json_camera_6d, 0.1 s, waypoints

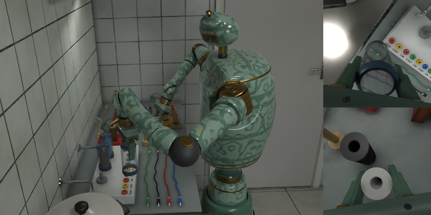R -33 87 1862, -40 90 17, -44 -36 82, 42. L -122 166 1200, 2 91 41, -42 -36 83, 57. Base. Camera 896, -3 -92 -40
{"right": {"position": [-0.033, 0.087, 1.862], "rotation": [-0.802, -0.258, -0.539, -0.440, -0.356, 0.825], "gripper": 0.042}, "left": {"position": [-0.122, 0.166, 1.200], "rotation": [-0.907, 0.186, -0.379, -0.422, -0.363, 0.831], "gripper": 0.057}, "base": [0.000, 0.000, 0.000]}

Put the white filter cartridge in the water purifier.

{"right": {"position": [-0.033, 0.089, 1.862], "rotation": [-0.802, -0.268, -0.534, -0.432, -0.356, 0.829], "gripper": 0.032}, "left": {"position": [-0.122, 0.165, 1.200], "rotation": [-0.902, 0.190, -0.387, -0.431, -0.359, 0.828], "gripper": 0.047}, "base": [0.000, 0.000, 0.000]}
